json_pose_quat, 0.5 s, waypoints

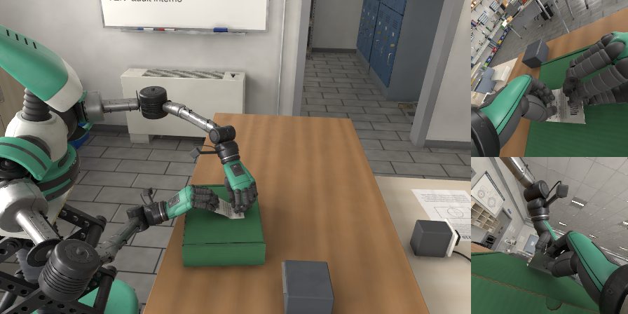R 557 -80 913, 90 21 -39, 42 -9 90, 1, tips 15 40 123, 21 55 125, 4 57 126, -12 56 121, -27 54 109. L 626 -81 891, 1 0 -100, -45 89 -1, 12, tips 15 -34 124, 21 -60 125, 4 -61 126, -12 -61 121, -28 -63 109. Base. Camera 561 -1020 1597, 6 87 -49, 100 -6 1
{"right": {"position": [0.557, -0.080, 0.913], "rotation": [0.301, 0.578, 0.602, 0.462], "gripper": 0.001, "thumb": [0.015, 0.040, 0.123], "index": [0.021, 0.055, 0.125], "middle": [0.004, 0.057, 0.126], "ring": [-0.012, 0.056, 0.121], "little": [-0.027, 0.054, 0.109]}, "left": {"position": [0.626, -0.081, 0.891], "rotation": [0.004, -0.231, 0.973, -0.003], "gripper": 0.012, "thumb": [0.015, -0.034, 0.124], "index": [0.021, -0.060, 0.125], "middle": [0.004, -0.061, 0.126], "ring": [-0.012, -0.061, 0.121], "little": [-0.028, -0.063, 0.109]}, "base": [0.000, 0.000, 0.000]}

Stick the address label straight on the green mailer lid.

{"right": {"position": [0.545, -0.080, 0.917], "gripper": 0.022, "thumb": [0.016, 0.025, 0.124], "index": [0.021, 0.065, 0.126], "middle": [0.004, 0.066, 0.126], "ring": [-0.012, 0.066, 0.122], "little": [-0.027, 0.065, 0.110]}, "left": {"position": [0.626, -0.081, 0.889], "gripper": 0.013, "thumb": [0.015, -0.032, 0.125], "index": [0.021, -0.061, 0.126]}}
